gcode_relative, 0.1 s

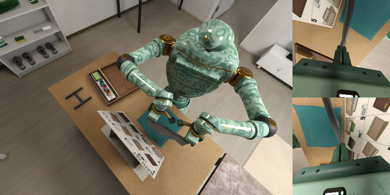R 521 -98 1030, 12 -1 -99, 98 -13 12, 4. L 537 100 1031, 14 0 -99, -98 12 -14, 4. Base. Camera 785 -87 1745, -45 -13 -88, -45 89 10

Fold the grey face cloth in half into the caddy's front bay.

T1 G91 G1 X0.0 Y0.0 Z0.0 A0.0 B0.0 C0.0 S0.0
T2 G91 G1 X0.3 Y-0.1 Z0.0 A0.0 B0.0 C0.0 S0.0
M100 (base) 0.6 -5.1 -2.6
